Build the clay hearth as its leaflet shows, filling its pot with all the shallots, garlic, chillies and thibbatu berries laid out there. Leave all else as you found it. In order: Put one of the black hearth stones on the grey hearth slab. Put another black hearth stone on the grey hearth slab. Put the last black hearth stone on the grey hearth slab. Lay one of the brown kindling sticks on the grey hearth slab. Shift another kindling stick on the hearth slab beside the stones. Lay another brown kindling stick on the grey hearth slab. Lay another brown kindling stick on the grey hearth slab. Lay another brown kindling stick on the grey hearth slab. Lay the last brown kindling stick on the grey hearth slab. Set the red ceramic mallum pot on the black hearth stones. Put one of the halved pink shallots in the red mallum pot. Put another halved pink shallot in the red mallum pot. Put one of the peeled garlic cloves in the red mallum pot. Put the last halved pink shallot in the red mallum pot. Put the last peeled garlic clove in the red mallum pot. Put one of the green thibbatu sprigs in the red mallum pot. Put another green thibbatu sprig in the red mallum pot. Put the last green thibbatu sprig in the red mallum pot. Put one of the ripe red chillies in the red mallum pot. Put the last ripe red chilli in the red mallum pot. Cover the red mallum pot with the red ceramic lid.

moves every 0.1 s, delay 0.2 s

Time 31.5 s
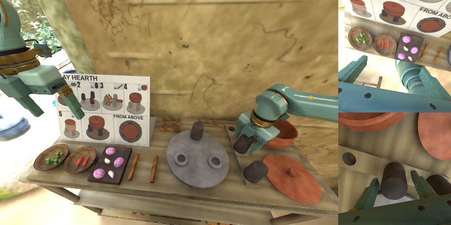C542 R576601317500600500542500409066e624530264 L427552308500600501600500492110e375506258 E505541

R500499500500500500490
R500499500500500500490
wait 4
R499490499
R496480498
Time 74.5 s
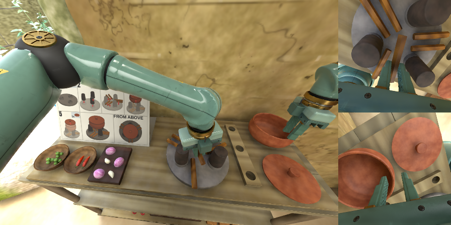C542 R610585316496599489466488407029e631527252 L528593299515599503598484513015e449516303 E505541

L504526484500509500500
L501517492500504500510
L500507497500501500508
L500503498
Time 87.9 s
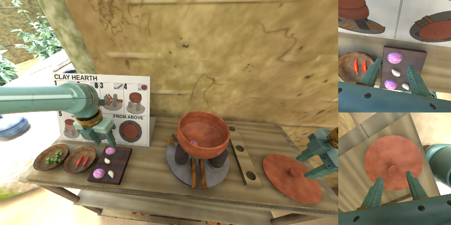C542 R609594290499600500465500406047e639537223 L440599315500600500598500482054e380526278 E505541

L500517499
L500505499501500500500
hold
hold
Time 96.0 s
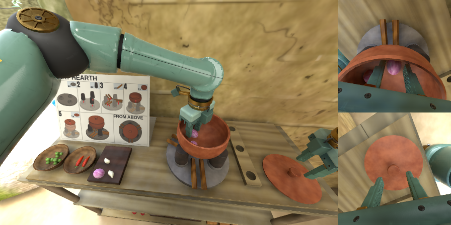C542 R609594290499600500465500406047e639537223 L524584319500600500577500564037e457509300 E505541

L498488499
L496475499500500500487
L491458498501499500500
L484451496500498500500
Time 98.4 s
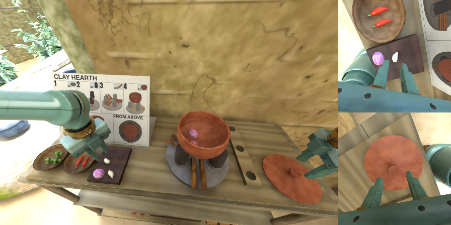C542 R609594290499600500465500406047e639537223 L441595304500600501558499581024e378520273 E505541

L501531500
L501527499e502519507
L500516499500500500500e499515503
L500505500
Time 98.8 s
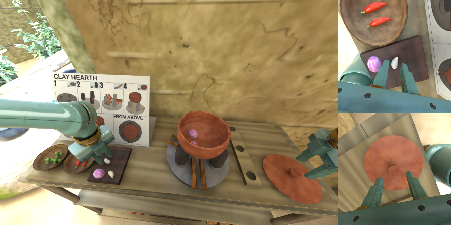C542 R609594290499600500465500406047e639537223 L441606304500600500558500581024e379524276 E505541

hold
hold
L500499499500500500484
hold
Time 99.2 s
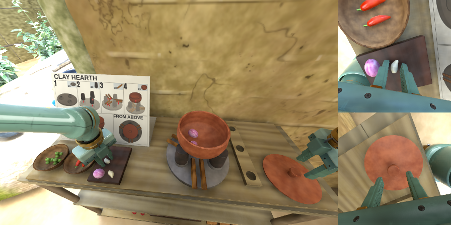C542 R609594290499600500465500406047e639537223 L441608304500600500558500581024e379527277 E505541

hold
L500500500
hold
L499500500500500500495
L499500500500500500504
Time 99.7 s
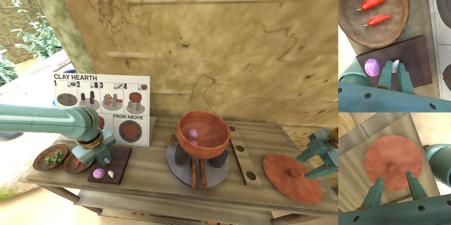C542 R609594290499600500465500406047e639537223 L442608304500600500558500581013e379527277 E505541

hold
L500500499
hold
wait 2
L503489500
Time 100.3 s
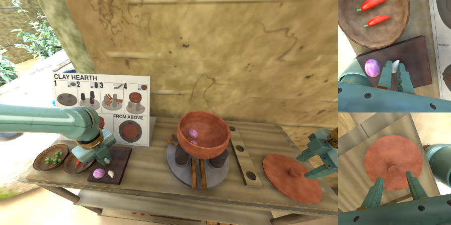C542 R609594290499600500465500406047e639537223 L441608304500600500558500581013e379527277 E505541

L508477500
L522468500500502500500
L537464500500505500500
L549463500500506500500
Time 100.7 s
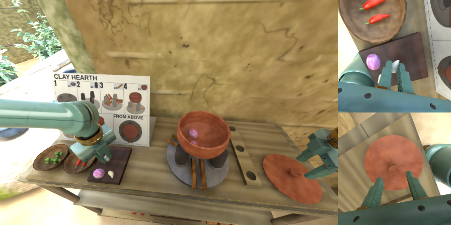C542 R609594290499600500465500406047e639537223 L444602304500600500558500581013e380525277 E505541

L554465500500507500500
L556466500500507500500
L557466500500507499500
L557466500500507499500
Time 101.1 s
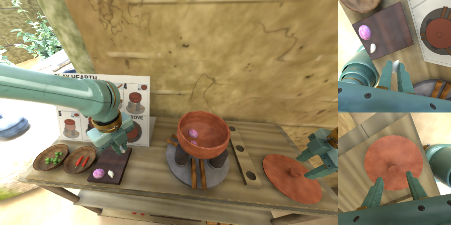C542 R609594290500600500465500406047e639537223 L464587304499600500565500576013e394513287 E505541

L557466500500507499500
L557467500500507499500
L559468501500507499500
L560476501500507499500
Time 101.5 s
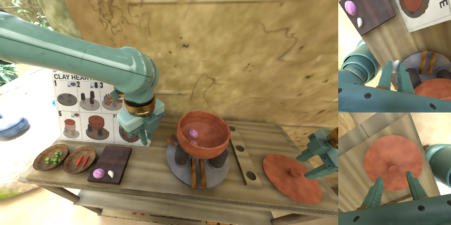C542 R609594290500600500465500406047e639537223 L488573303499600500573500569013e416501293 E505541

L562486500500507499500
L563502500500507499500
L559517501501507499500
L550531500501506499500e548529508
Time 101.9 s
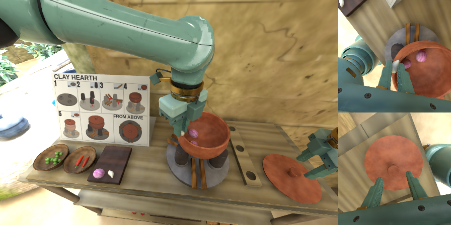C542 R609594290500600500465500406047e639537223 L513565303499600499579501561013e439496295 E505541

L538538500501505499500e536531507
L522536500
L510527501501502498510
L502514501500501499509
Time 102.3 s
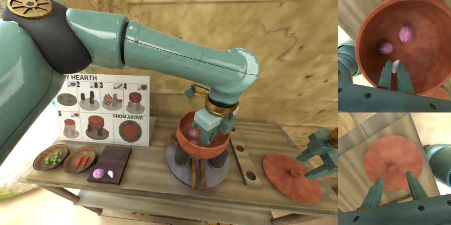C542 R609594290499600500465500406047e639537223 L532577303499600500584501555013e460505297 E505541

L500505500500500499500
hold
hold
L499499500
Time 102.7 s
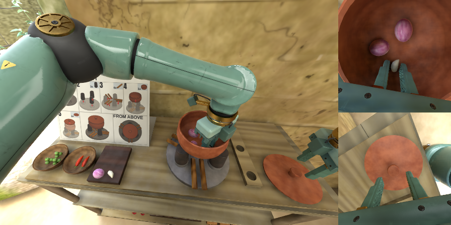C542 R609594290499600500465500406047e639537223 L533583303500600500584500554022e463510298 E505541

hold
hold
hold
L497489500
L493477501500499500524
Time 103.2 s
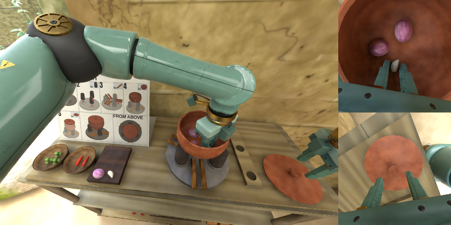C542 R609594290499600500465500406047e639537223 L533583303500600500584500554022e463510298 E505541

L483464503500497500500
L472458505499494500500
L459463507498492499500
L449476508498490499500
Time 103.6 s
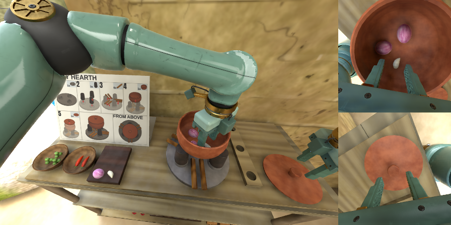C542 R609594290499600500465500406047e639537223 L530574304500600500583500555046e459505297 E505541

L441493508498489499500
L438506506498488499500
L438516502498488499500
L438521499498488499500
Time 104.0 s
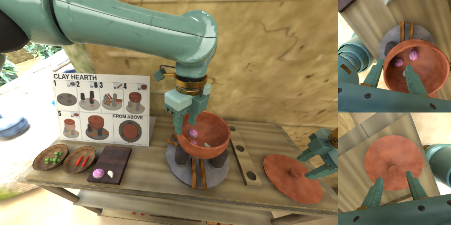C542 R609594290499600500465500406047e639537223 L510564307503600498575499566046e438497296 E505541

L440525495498488500500e441516490
L441526492498489500500
L442528488498489499500
L443528485498489499500
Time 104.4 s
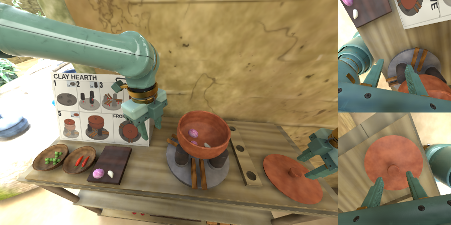C542 R609594290499600500465500406047e639537223 L485572308505600497563499578046e413502293 E505541

L444527482498489499500
L444526480499488499500
L446525478499489499500
L451523478499490499500
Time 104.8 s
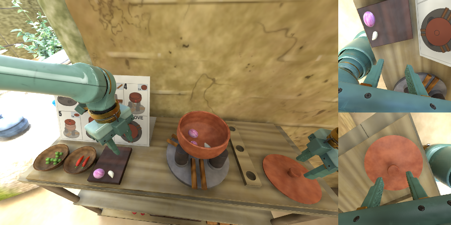C542 R609595290499600500465500406047e639537223 L465582304508600496552500586046e390512283 E505541

L462519482499492499500
L473514487499494500500
L486507493
L495502497
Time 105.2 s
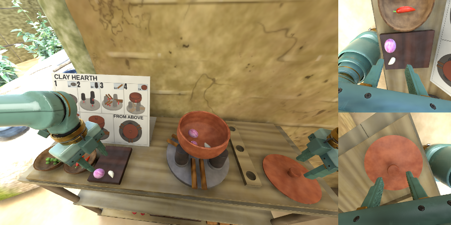C542 R609594290499600500465500406047e639537223 L442593295512599496537499593046e372524265 E505541

hold
hold
L499515500
L499529500
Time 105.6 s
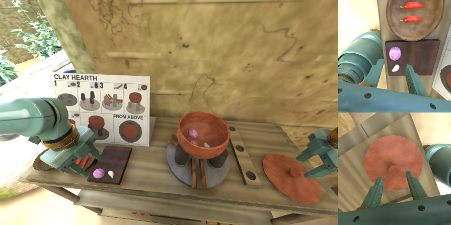C542 R609594290499600500465500406047e639537223 L438595293511599496535500594046e370527261 E505541

L499534500e500517505
L499528500e500515504
L499517499
hold
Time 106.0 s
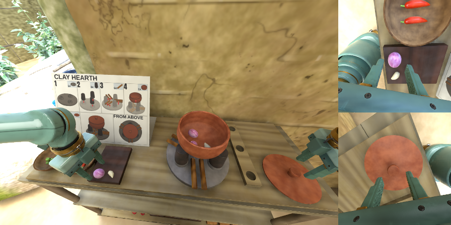C542 R609594290499600500465500406047e639537223 L438604293511599496535500594046e370531263 E505541

hold
hold
L500500500500500500480
hold
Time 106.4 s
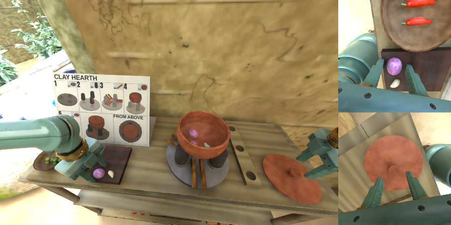C542 R609594290499600500465500406047e639537223 L438608293511599496535500594046e370533263 E505541

hold
hold
hold
L500499499500500500496
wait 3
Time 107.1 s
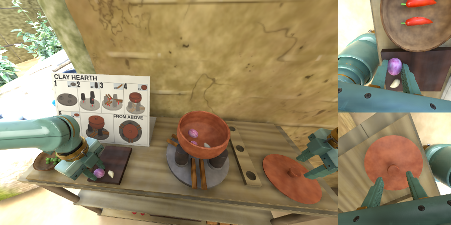C542 R609594290499600500465500406047e639537223 L438609293511599496535500594028e370533263 E505541

L504489501500501500500
L510477503501502500500
L525467506501506501500
L540463510501510502500
L551463513501513503500
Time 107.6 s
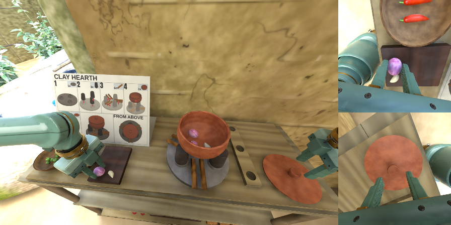C542 R609594290499600500465500406047e639537223 L439606293511599496535500594028e371531264 E505541

L556465514501514503500
L557466513501514502500
L558465514502514502500
L557466514502514502500
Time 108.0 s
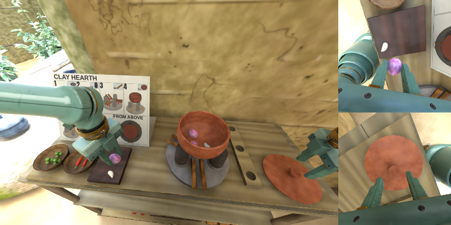C542 R609594290500600500465500406047e639537223 L459589298506600496551500586028e388517283 E505541

L557466515502514501500
L559466515502513501500
L560468515503512501500
L562475516503509501500
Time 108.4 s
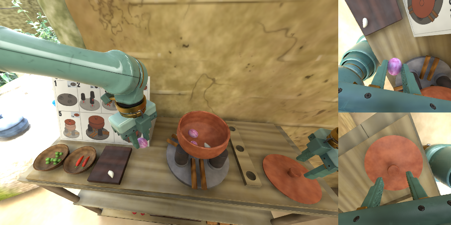C542 R609594290500600500465500406047e639537223 L483575304502600497567501574028e412505294 E505541

L563486516502505500500
L565502516
L562517516501501499500
L552532514
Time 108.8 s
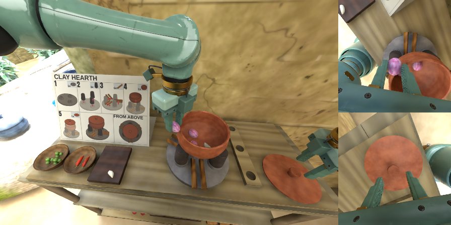C542 R609594290500600500465500406047e639537223 L509565310499600500576501565028e439499297 E505541

L540540511
L523537507
L509528503501500499510
L501515502501500499509
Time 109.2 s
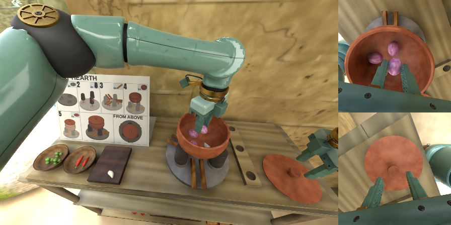C542 R609594290499600500465500406047e639537223 L531576315499600499577501564028e462510298 E505541

L500506501
hold
hold
hold
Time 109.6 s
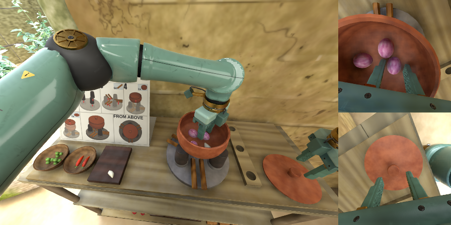C542 R609594290499600500465500406047e639537223 L534583316500600500577500564037e464515299 E505541

hold
hold
L498489499
L494477498499499499491
L481465494
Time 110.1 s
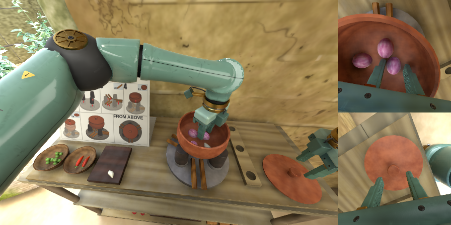C542 R609594290499600500465500406047e639537223 L534583316500600500577500564037e464515299 E505541

L467461490498499498500
L454467487497499498500
L445477484496498497500
L439491482495498497500
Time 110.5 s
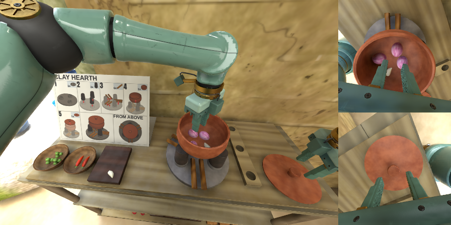C542 R609594290499600500465500406047e639537223 L524569313503600499576499565028e455506299 E505541

L438503481495498497500e432505496
L439515481495499498500
L441524482495499498500
L443529482495498498500
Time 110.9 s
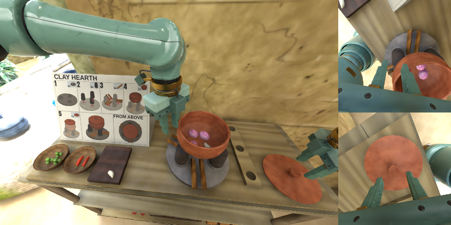C542 R609594290499600500465500406047e639537223 L499567306508600494574498567028e428502297 E505541

L444531482495498498500
L444532482496499497500
L445532483496499497500
L446531483496499498500
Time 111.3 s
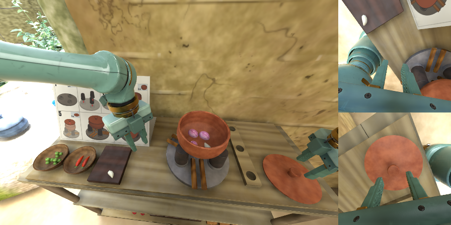C542 R609594290499600500465500406047e639537223 L479577301511599489573499568028e402512292 E505541

L450528484496499498500
L461523487497499499500
L472517491498499499500
L485509495
